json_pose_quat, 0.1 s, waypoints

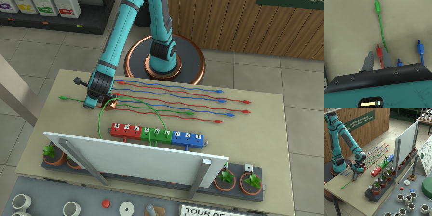R 628 -259 28, 1 -50 -87, -100 -1 0, 24. Camera 1138 201 1023, -48 -10 -87, -17 99 -2
{"arm": {"position": [0.628, -0.259, 0.028], "rotation": [0.181, 0.687, -0.679, 0.185], "gripper": 0.024}}

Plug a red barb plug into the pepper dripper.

{"arm": {"position": [0.628, -0.259, 0.015], "rotation": [0.181, 0.686, -0.681, 0.182], "gripper": 0.000}}
